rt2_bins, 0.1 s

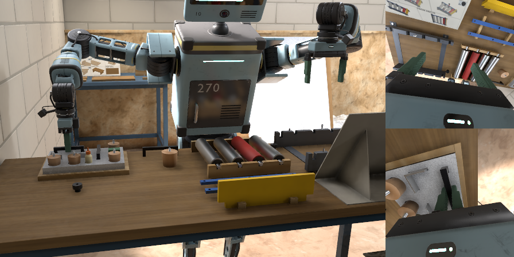R 230 -617 907, 0 0 -100, -100 -1 0, 11. L 500 244 1185, 0 1 -100, 0 -100 -1, 110. Base. Camera 1656 -442 1363, -94 20 -27, 20 98 1

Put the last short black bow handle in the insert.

0 128 128 128 128 129 128 206 128 128 128 128 128 128 0 128 128 128
